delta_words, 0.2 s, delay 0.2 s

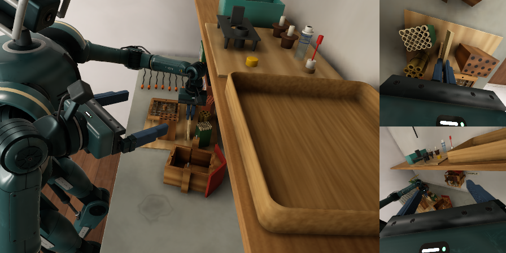R -57 317 457, 71 13 69, 69 7 -72, 110. L 77 702 1013, 0 100 0, -100 0 2, 5. Base. Camera 822, 6 60 80, 99 -11 0

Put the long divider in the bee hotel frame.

R right 0 L right 3 up 58 near 30 tipaway 1 ccw 10 tipright 7 close 5 B500500500
